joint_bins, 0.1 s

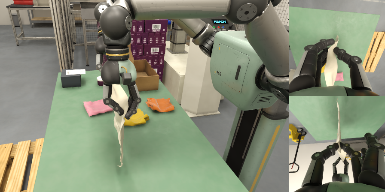R joints 130 21 -122 77 -45 54 -11, 623 -23 276, 1 51 -86, -100 2 0, 0, tips 0 -3 144, 23 78 145, 0 9 149, -23 78 145. L joints 137 2 -147 64 -79 58 -51, 624 196 265, -1 14 -99, 100 -1 -1, 0, tips 0 -1 142, 23 -15 146, 0 -12 150, -23 -14 146. Torso joints 654. Base. Camera 708 689 587, -26 -84 -48, -96 27 4

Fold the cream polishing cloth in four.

128 128 128 129 128 127 128 0 128 128 128 128 128 128 128 128 128 128 128 128 128 129 129 129 128 127 129 0 128 128 128 128 128 128 128 128 128 128 128 128 128 128 128 128
